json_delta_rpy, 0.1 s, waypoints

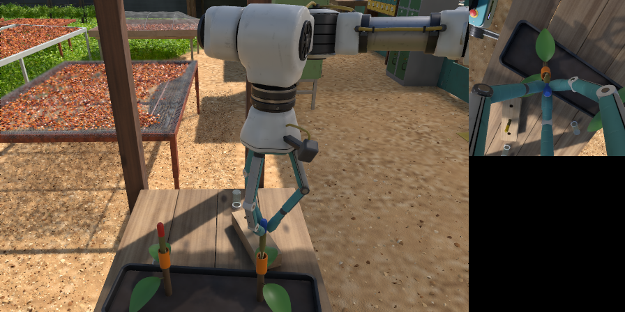R 517 -58 1023, 2 1 -100, 100 -9 2, 5, tips 0 -9 198, 8 5 199, -7 5 198. Base. Camera 595 392 1390, -6 -88 -47, -100 7 0

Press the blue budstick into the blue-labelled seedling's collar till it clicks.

{"arm": {"position": {"x": 0.1, "y": -0.9, "z": -5.8}, "grip": 0.12, "thumb": {"thumb_x": 0.0, "thumb_y": 17.9, "thumb_z": -6.9}, "index": {"index_x": -26.4, "index_y": -15.8, "index_z": -13.6}, "middle": {"middle_x": 26.1, "middle_y": -13.8, "middle_z": -12.9}}}
